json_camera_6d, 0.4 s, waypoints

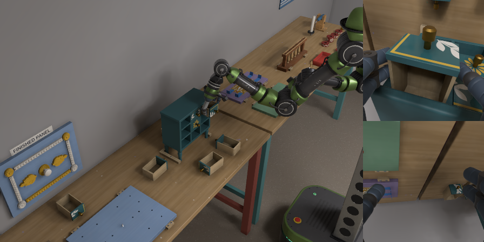R 537 -128 2157, -56 57 60, -36 49 -80, 95, tips 0 -57 145, 12 55 147, -12 56 147. L 145 -69 1953, 2 58 82, -61 65 -45, 72, tips 0 46 145, 12 -43 146, -12 -44 147. Base. Camera 1375, -2 -79 -61
{"right": {"position": [0.537, -0.128, 2.157], "rotation": [0.746, 0.662, 0.071, -0.358, 0.489, -0.796], "gripper": 0.095, "thumb": [0.000, -0.057, 0.145], "index": [0.012, 0.055, 0.147], "middle": [-0.012, 0.056, 0.147]}, "left": {"position": [0.145, -0.069, 1.953], "rotation": [0.795, 0.486, -0.363, -0.606, 0.655, -0.451], "gripper": 0.072, "thumb": [0.000, 0.046, 0.145], "index": [0.012, -0.043, 0.146], "middle": [-0.012, -0.044, 0.147]}, "base": [0.000, 0.000, 0.000]}

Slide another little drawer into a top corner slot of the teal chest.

{"right": {"position": [0.537, -0.128, 2.158], "rotation": [0.747, 0.661, 0.071, -0.358, 0.489, -0.795], "gripper": 0.096, "thumb": [0.000, -0.057, 0.145], "index": [0.012, 0.056, 0.147], "middle": [-0.012, 0.057, 0.147]}, "left": {"position": [0.166, -0.057, 1.938], "rotation": [0.797, 0.488, -0.356, -0.604, 0.657, -0.452], "gripper": 0.096, "thumb": [0.000, 0.058, 0.145], "index": [0.012, -0.056, 0.146], "middle": [-0.012, -0.056, 0.147]}, "base": [0.000, 0.000, 0.000]}
